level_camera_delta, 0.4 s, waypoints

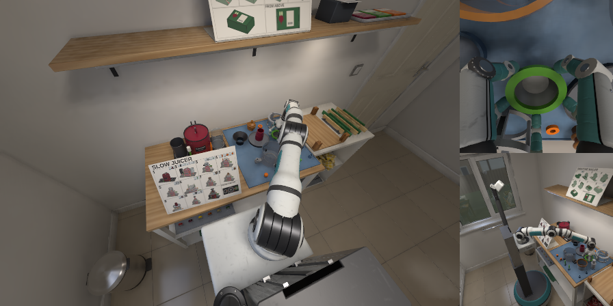R 356 812 809, -8 100 4, -88 -9 47, 91, tips 0 -53 146, 51 -16 146, 32 44 146, -31 43 147, -50 -16 146. Base. Head -20 52. Camera 857, 0 79 61, 100 0 0

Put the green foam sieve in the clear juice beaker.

R487459499500494500483t500505499i494502499m497495499r503495499l506502499
